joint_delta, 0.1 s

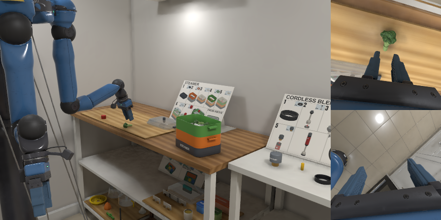R joints 57 -7 118 0 -92 105, 288 -535 84, 19 -29 -94, 27 -90 33, 94. L joints 50 -5 114 1 -89 -3, 334 516 68, 23 25 -94, -74 68 0, 29. Torso joints 790. Base. Camera 670 -1253 530, -6 97 -22, 100 6 0

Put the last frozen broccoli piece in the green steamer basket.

L495491452497559508503 B500500500
